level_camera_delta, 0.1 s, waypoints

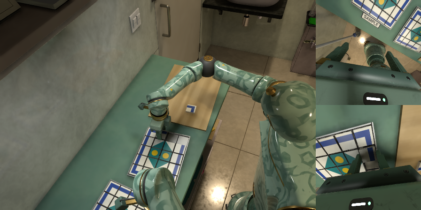R -57 916 639, 0 100 -1, 32 1 95, 43. L -49 714 216, -1 100 0, 17 0 99, 110. Base. Camera 1801, -6 75 66, 100 8 0

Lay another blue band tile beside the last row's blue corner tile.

R500505500500500500496 L500500500500501499500 B500501500
